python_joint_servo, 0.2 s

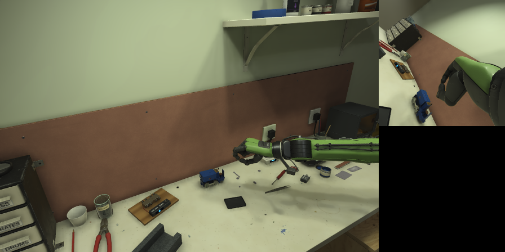R joints -13 55 106 -11 41, 543 -382 173, 70 -8 -71, 71 24 67, 0, tips 18 36 106, 19 54 108, 6 43 68, -10 41 60. Torso joints 734. Camera 346 354 652, 43 -81 -40, -89 -45 -6
arm.servo_j([-0.226, 0.957, 1.855, -0.186, 0.717])
arm.gripper.move(0.000)
arm.move_thumb(0.018, 0.036, 0.106)
arm.move_index(0.019, 0.054, 0.108)
arm.move_middle(0.006, 0.043, 0.068)
arm.move_ring(-0.010, 0.041, 0.060)
torso.move(0.734)

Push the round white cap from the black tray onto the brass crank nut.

arm.servo_j([-0.147, 0.790, 1.801, -0.215, 0.430])
arm.move_thumb(0.018, 0.038, 0.105)
arm.move_index(0.019, 0.052, 0.106)
arm.move_middle(0.006, 0.044, 0.067)
